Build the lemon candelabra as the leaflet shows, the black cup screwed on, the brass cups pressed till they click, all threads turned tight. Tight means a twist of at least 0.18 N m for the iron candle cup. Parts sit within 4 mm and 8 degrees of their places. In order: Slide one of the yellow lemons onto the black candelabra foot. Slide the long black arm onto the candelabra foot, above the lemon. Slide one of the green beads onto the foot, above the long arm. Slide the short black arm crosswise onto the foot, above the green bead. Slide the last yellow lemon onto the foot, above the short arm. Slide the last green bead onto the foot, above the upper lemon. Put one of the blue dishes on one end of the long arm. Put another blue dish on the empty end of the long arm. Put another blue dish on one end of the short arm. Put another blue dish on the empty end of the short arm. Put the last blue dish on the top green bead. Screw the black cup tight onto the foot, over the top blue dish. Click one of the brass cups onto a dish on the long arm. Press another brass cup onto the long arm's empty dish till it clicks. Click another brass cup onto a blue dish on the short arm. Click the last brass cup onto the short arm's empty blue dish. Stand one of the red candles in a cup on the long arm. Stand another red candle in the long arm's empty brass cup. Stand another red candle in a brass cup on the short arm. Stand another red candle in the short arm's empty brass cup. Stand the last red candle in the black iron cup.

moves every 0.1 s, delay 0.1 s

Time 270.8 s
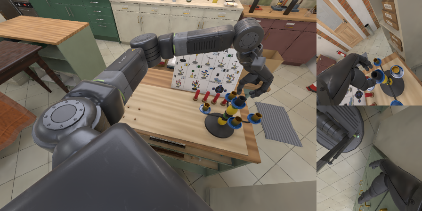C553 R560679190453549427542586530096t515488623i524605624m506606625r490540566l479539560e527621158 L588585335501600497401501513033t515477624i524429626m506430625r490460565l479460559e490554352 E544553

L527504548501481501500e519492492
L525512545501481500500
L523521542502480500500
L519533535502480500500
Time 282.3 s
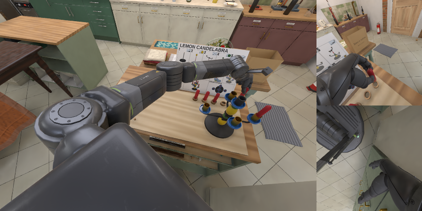C553 R560680190453549427542586530096t515488623i524605624m506606625r490540566l479539560e527621158 L618614363533591476432505427014t515467623i524437625m506438625r491459557l479460552e508570340 E544553

L488445493
L484447491r500498499
L478451486e478478515
L471459482
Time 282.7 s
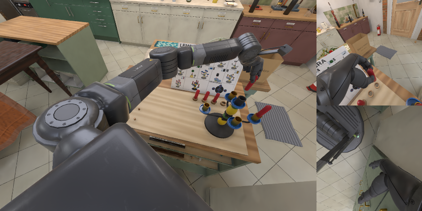C553 R560680190453549427542586530096t515488623i524605624m506606625r490540566l479539560e527621158 L614592361533591476432505427014t515467623i524437625m506438625r490458556l478459551e503560345 E544553

L462474477
L455489474
L452502473
L451508473e456506512
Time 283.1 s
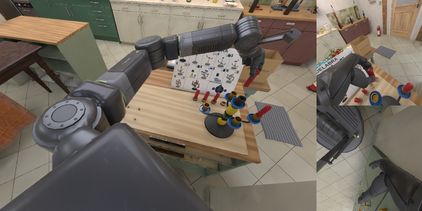C553 R560679190453549427542586530096t515488623i524605624m506606625r490540566l479539560e527621158 L598581351533591476432506427014t515467623i524437625m506438625r490457556l478459551e486557353 E544553

L450512476e454504510
L449513479
L449515483
L449515486
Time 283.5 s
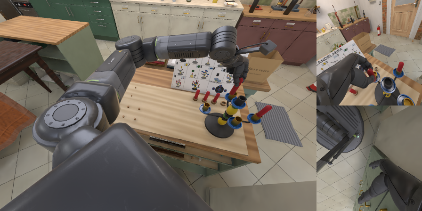C553 R560679190453549427542586530096t515488623i524605624m506606625r490540566l479539560e527621158 L580584343534591476432506427014t515467623i524437625m506438625r490457556l478459551e472558356 E544553

L453515491
L459514494
L470510497
L480507499
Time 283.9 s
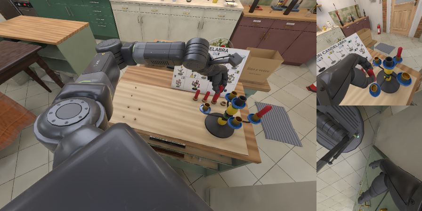C553 R560679190453549427542586530096t515488623i524605624m506606625r490540566l479539560e527621158 L562590338534591476432506427014t515467623i524437625m506438625r490457556l478459551e454561356 E544553

L492504500
L499504501
L502503501
hold
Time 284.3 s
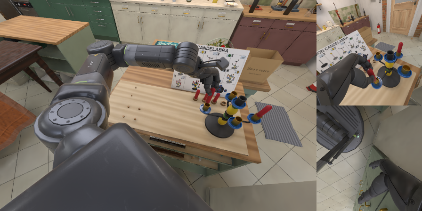C553 R560679190453549427542586530096t515488623i524605624m506606625r490540566l479539560e527621158 L556592338533591475432505427014t515467623i524437625m506438625r490457556l478459551e448561355 E544553

L501500500
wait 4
L502500500
hold
L502500500
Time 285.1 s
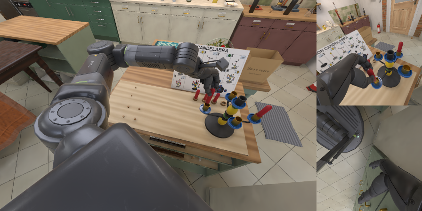C553 R560679190453549427542586530096t515488623i524605624m506606625r490540566l479539560e527621158 L556592338533591475432505427014t515467623i524437625m506438625r490457556l478459551e448561355 E544553

hold
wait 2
L503501499501500501500
L505502497501500502500
L506504497501500503500
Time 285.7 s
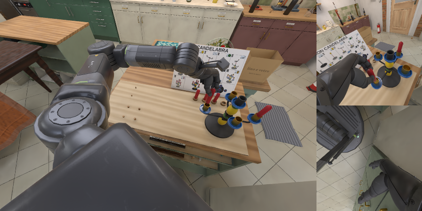C553 R560679190453549427542586530096t515488623i524605624m506606625r490540566l479539560e527621158 L557593338533591476432505427014t515467623i524437625m506438625r490457556l478459551e449562355 E544553

L505505497501500503500
L503507499
L502508499
L501510500
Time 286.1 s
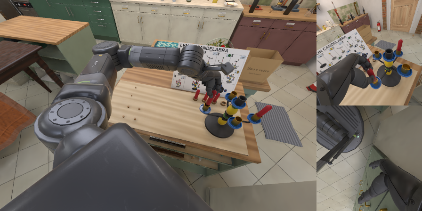C553 R560679190453549427542586530096t515488623i524605624m506606625r490540566l479539560e527621158 L558595337530593477432504427014t515467623i524437625m506438625r490457556l478459551e452563356 E544553

L501510500
L501507500
hold
hold
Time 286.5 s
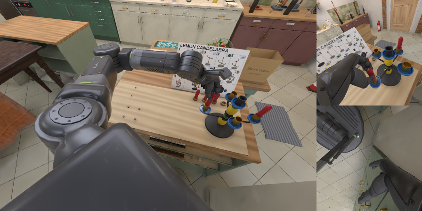C553 R560679190453549427542586530096t515488623i524605624m506606625r490540566l479539560e527621158 L558599337530593477432504427014t515467623i524437625m506438625r490457556l478459551e452564355 E544553

hold
L500505500
L500509501t500492497i499504499m500505498e499501499
L501509501t500497500i500501500m500502500e498500500
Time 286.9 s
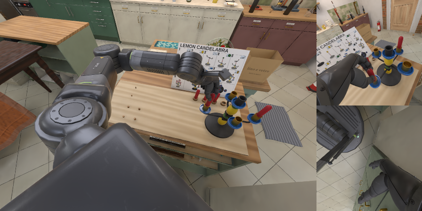C553 R560679190453549427542586530096t515488623i524605624m506606625r490540566l479539560e527621158 L558601337529593477432504427014t515467623i524437625m506438625r490457556l478459551e452565355 E544553

Lt500501500i500499500m500499500
L501499500t500501500i500499500
L499496501t500502500i500498500m500498500
L497489503t500502500i500497500m500497500
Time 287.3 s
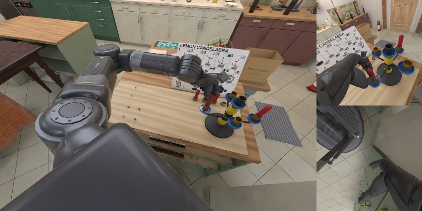C553 R560679190453549427542586530096t515488623i524605624m506606625r490540566l479539560e527621158 L558601337530593477432504427018t515469624i524436625m506436625r490457556l478459551e452564355 E544553

L495483506t500506500i500494500m500494500r500501501l500501501
L494479515501500502500t500506500r500501502l501502503
L495482526503500504500t500506500r500502506l500502505
L500498537505501507500m500498500r500501504l500501503
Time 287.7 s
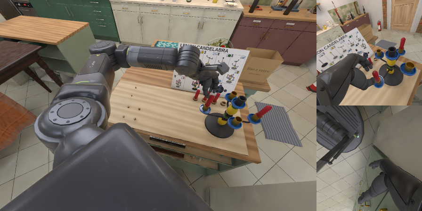C553 R560679190453549427542586530096t515488623i524605624m506606625r490540566l479539560e527621158 L556594343528594479432504427029t515475624i524430625m506430625r490458558l479460554e450560355 E544553

L505518542507501509500r500503504l500500502
L510533542508501511500r500501505l501500502
L511537541509500511500
L512538539509500510500e523507501
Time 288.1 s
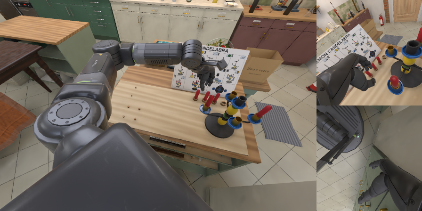C553 R560679190453549427542586530096t515488623i524605624m506606625r490540566l479539560e527621158 L557603357516598487430501428032t515476624i524430625m506429625r490460564l479461556e453561356 E544553

L511538538509500510500l500500502e523507500
L511534535508500509500r500500501e523508499
L509530530506500507500l500500502e521507499
L507523523504500504500
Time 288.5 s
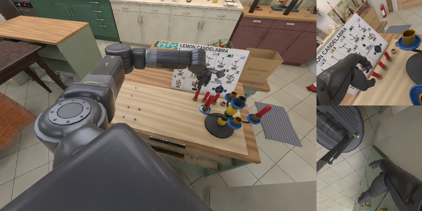C553 R560680190453549427542586530096t515488623i524605624m506606625r490540566l479539560e527621158 L561619374502600498430500429032t515476624i524430625m506429625r490460566l478461559e464565356 E544553

L504515516503500502500
L502507508
L500505503
hold
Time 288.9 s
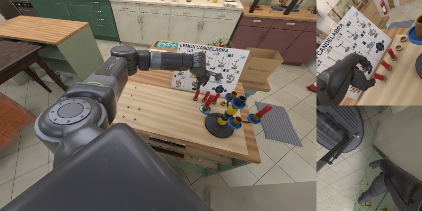C553 R560679190453549427542586530096t515488623i524605624m506606625r490540566l479539560e527621158 L562623378500600500430500429032t515477624i524430625m506429625r490460566l479461559e466566355 E544553

L501500500
hold
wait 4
L500499499
hold
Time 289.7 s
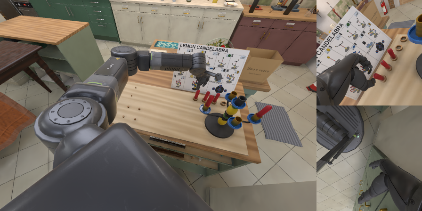C553 R560679190453549427542586530096t515488623i524605624m506606625r490540566l479539560e527621158 L562623378500600500430500429032t515477624i524430625m506429625r490460566l479461559e466566355 E544553

hold
hold
L500508500i500499500
L500518501t500496500i500501500m500502500r500500499l500500499
L500527500t500499500r500499500l501500500
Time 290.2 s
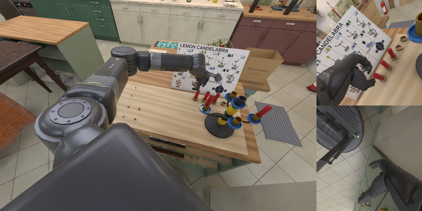C553 R560679190453549427542586530096t515488623i524605624m506606625r490540566l479539560e527621158 L562626378500600500430500429031t515476624i524429625m506430625r490460566l479461559e466568355 E544553

L500529500t500498500i500501500m500501500
L501522500t501494499i500503500m500503499r500500498l500500499
L501513500t500497500i500503500m500504500r500501500l500500501
Lt500492501i500509501m500509501
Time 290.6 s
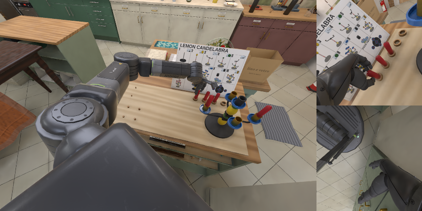C553 R560679190453549427542586530096t515488623i524605624m506606625r490540566l479539560e527621158 L562635378500600500430500429025t515472623i524432625m506432624r490460565l479461559e467572354 E544553

Lt499492501i500511500m500510501r500500501l500500501
L500499500t500497499i500502499m500501499
Lt501491497i499502498m500503497r500500498l500500497
Lt501486495i499502498m499504496r500500497l501500497
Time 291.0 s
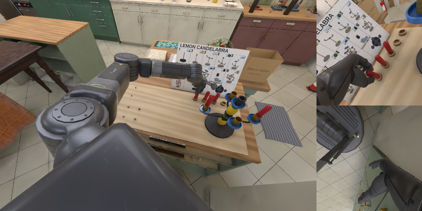C553 R560679190453549427542586530096t515488623i524605624m506606625r490540566l479539560e527621158 L562635378500600500430500429015t515468624i524438625m506437625r490460566l479461559e467572354 E544553

Lt501493498i499502500m500504499
Li500503500r500500497l501499497
L500496500t500494498r500500497
L500490500i500505499m500506498
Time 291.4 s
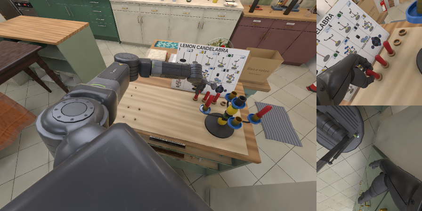C553 R560679190453549427542586530096t515488623i524605624m506606625r490540566l479539560e527621158 L562635378500600500430500429014t516467624i524438625m507437625r491460562l479460555e467572354 E544553

L501481500t499493498r500500497l500500498
L504469497
L507458493e503481504
L513451486t500492498i499503499r499499498l500499498e509477504
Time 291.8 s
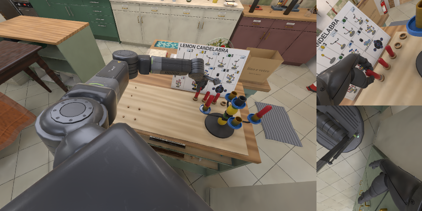C553 R560679190453549427542586530096t515488623i524605624m506606625r490540566l479539560e527621158 L563627377500600500430500429014t515467624i524439625m507437625r491460559l479460553e467570354 E544553

L517449482
L521450478
L523451477r500499499l500499499
L524453475
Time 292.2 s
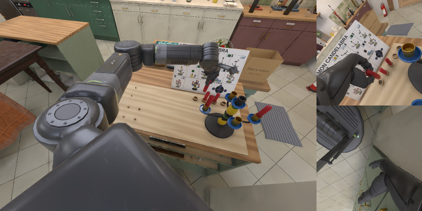C553 R560679190453549427542586530096t515488623i524605624m506606625r490540566l479539560e527621158 L569607370500600501430501429014t515467624i524439625m507438625r490459557l479459552e471561356 E544553

L525453474e527476497
L526456473r500499499
L527459471
L528468469
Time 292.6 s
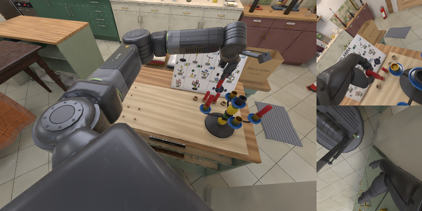C553 R560679190453549427542586530096t515488623i524605624m506606625r490540566l479539560e527621158 L580587358500600500430500429014t515467624i524439625m507438625r490458556l478458551e486550353 E544553

L527480471
L522492478
L514498486
L506502494
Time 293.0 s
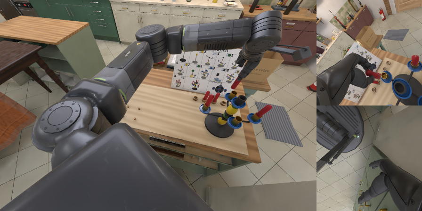C553 R560679190453549427542586530096t515488623i524605624m506606625r490540566l479539560e527621158 L589582349500600500430500429014t515467624i524439625m507438625r490458556l478458551e495548350 E544553

L502502499
L500502502
hold
hold
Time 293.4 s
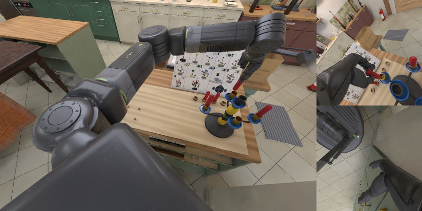C553 R560679190453549427542586530096t515488623i524605624m506606625r490540566l479539560e527621158 L590582349500600500430500429014t515467624i524439625m507438625r490458556l478458551e496548349 E544553

L500499500
hold
L500500499
L502501497500500499500
L503503496
L504505496500500499500
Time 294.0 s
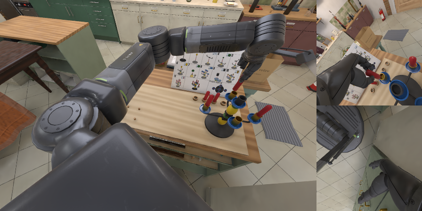C553 R560679190453549427542586530096t515488623i524605624m506606625r490540566l479539560e527621158 L590583348501600500430501429014t515467624i524439625m507438625r490458556l478458551e497549349 E544553

L503506497
L501507499
L500509500
L499511500
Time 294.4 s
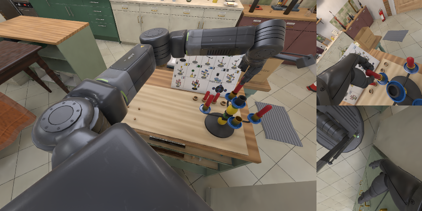C553 R560679190453549427542586530096t515488623i524605624m506606625r490540566l479539560e527621158 L591586347501600500430501429014t515467624i524439625m507438625r490458556l478458551e497550349 E544553

L499509500
hold
hold
hold
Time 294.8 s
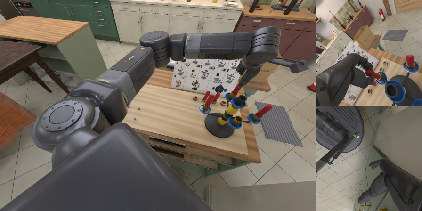C553 R560679190453549427542586530096t515488623i524605624m506606625r490540566l479539560e527621158 L591589347501600500430501428014t515467624i524439625m507438625r490458556l478458551e497552349 E544553

hold
hold
L499500501
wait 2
Lt501491498i500502499r500499499
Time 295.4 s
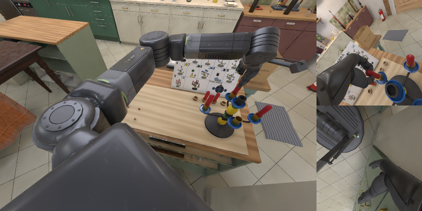C553 R560679190453549427542586530096t515488623i524605624m506606625r490540566l479539560e527621158 L591589347501600500430501428014t515467624i524439625m507438625r490458556l478458551e497552349 E544553

hold
hold
L500504500e500498500
L500509500t500494498m499504498
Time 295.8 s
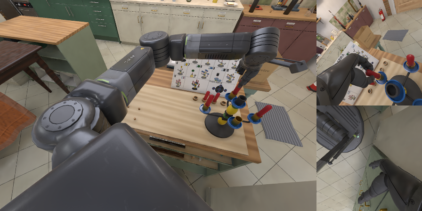C553 R560679190453549427542586530096t515488623i524605624m506606625r490540566l479539560e527621158 L591589347501600500430501428014t516467624i524438625m507437625r490457556l478458551e497552349 E544553

L500508501t500498500i500501500m500501500
Lt500501500i500499500m500499500
L500498501t500501500i500498500
L500495500t500502500i500498500m500498500
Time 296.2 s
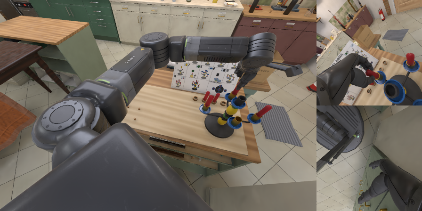C553 R560679190453549427542586530096t515488623i524605624m506606625r490540566l479539560e527621158 L591592347501600500430501429016t516468624i524438625m506436625r490457556l478458551e496552349 E544553

L500489500t500502500i500497500m500497500
L499482501t500506500i500494500m500494500r500501502l500501501
L499472505500502500500t500507500l500500503
L499467512500505500500i500496500r500502506l500502505
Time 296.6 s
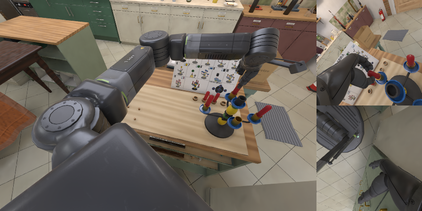C553 R560679190453549427542586530096t515488623i524605624m506606625r490540566l479539560e527621158 L591588347501600500430501428022t515471624i524434625m506433625r490458556l478458551e497551349 E544553

L499479528500509500500i500498500r500501504l500501503
L498500541500513500500r500502504l501502505
L498522544500514500500r500500505
L499535538500515500500l501501503e489519504
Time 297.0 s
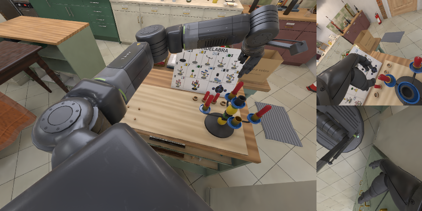C553 R560679190453549427542586530096t515488623i524605624m506606625r490540566l479539560e527621158 L591581357501600500422501437031t515476624i524430625m506430625r490460561l478460556e494549351 E544553

L500546526500515500500l500500502e491521503
L500549518500515500500
L499553510500515500500r500500501
L500551507500514500500
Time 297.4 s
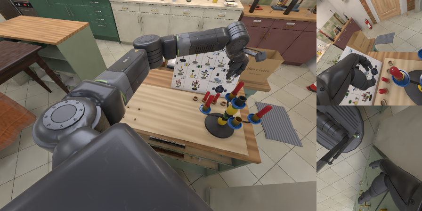C553 R560679190453549427542586530096t515488623i524605624m506606625r490540566l479539560e527621158 L590597368500600500411500454031t515476624i524430625m506430625r490459565l479461559e490556351 E544553

L500548504500512500500
L500542502500510500500
L500530501501506500500
L500520501501503500500
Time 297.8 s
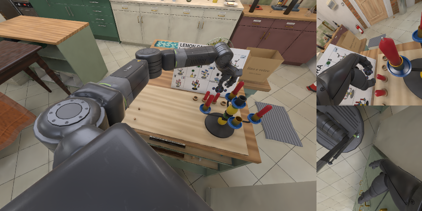C553 R560679190453549427542586530096t515488623i524605624m506606625r490540566l479539560e527621158 L590618370500600499404499472031t515476624i524430625m506430625r490460566l478461560e490568350 E544553

L500511502
L500506501
hold
L500500500
